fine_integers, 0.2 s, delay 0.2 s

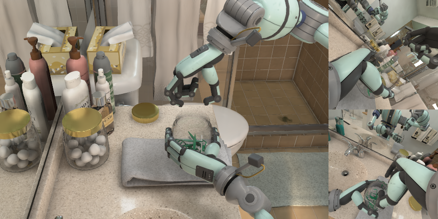R 541 -275 230, -4 23 -97, 100 4 -3, 26, tips 16 19 106, 16 75 108, 6 43 74, -10 40 66. L 534 -297 140, -2 -100 1, -100 2 0, 89, tips 16 2 124, 21 -105 120, 4 -99 127, -13 -105 122. Camera 635 342 688, -4 -80 -60, -100 5 1
54129,-27477,23049,-20520,-21187,-2062,2570,1648,1865,10645,1622,7537,10756,635,4333,7388,-992,3995,6647,53446,-29703,13960,11879,-12106,11970,8857,1562,159,12407,2101,-10494,12048,398,-9902,12651,-1253,-10524,12155

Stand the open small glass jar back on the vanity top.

54183,-27427,23851,-22780,-21618,-114,2572,1639,1910,10649,1617,7477,10779,636,4334,7399,-991,3995,6636,53416,-29680,14001,11886,-12124,11967,7351,1241,-3134,12206,2071,-8692,12451,537,-7597,12535,-1048,-9323,12378
